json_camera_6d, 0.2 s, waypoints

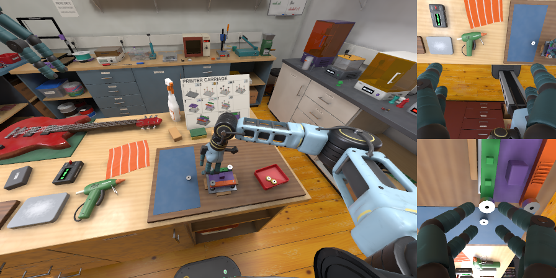R -6 118 573, -28 72 64, 20 69 -69, 29, tips 19 -23 131, 19 23 131, -19 21 131, -19 -20 131. L -372 -132 268, 0 71 71, 98 -12 12, 112, tips 19 66 131, 19 -66 131, -19 -66 131, -19 66 131. Base. Head -10 45. Camera 1449, 0 -70 -71
{"right": {"position": [-0.006, 0.118, 0.573], "rotation": [0.940, 0.065, 0.334, 0.198, 0.695, -0.691], "gripper": 0.029, "thumb": [0.019, -0.023, 0.131], "index": [0.019, 0.023, 0.131], "middle": [-0.019, 0.021, 0.131], "ring": [-0.019, -0.020, 0.131]}, "left": {"position": [-0.372, -0.132, 0.268], "rotation": [-0.174, -0.698, 0.695, 0.985, -0.124, 0.122], "gripper": 0.112, "thumb": [0.019, 0.066, 0.131], "index": [0.019, -0.066, 0.131], "middle": [-0.019, -0.066, 0.131], "ring": [-0.019, 0.066, 0.131]}, "base": [0.000, 0.000, 0.000], "head": [-0.174, 0.787]}

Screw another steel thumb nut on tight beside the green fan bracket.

{"right": {"position": [0.003, 0.126, 0.564], "rotation": [0.290, -0.446, 0.847, 0.953, 0.211, -0.216], "gripper": 0.029, "thumb": [0.019, -0.023, 0.131], "index": [0.019, 0.022, 0.131], "middle": [-0.019, 0.023, 0.131], "ring": [-0.019, -0.023, 0.131]}, "left": {"position": [-0.373, -0.131, 0.268], "rotation": [-0.174, -0.699, 0.694, 0.985, -0.124, 0.122], "gripper": 0.112, "thumb": [0.019, 0.066, 0.131], "index": [0.019, -0.066, 0.131], "middle": [-0.019, -0.066, 0.131], "ring": [-0.019, 0.066, 0.131]}, "base": [0.000, 0.000, 0.000], "head": [-0.174, 0.780]}
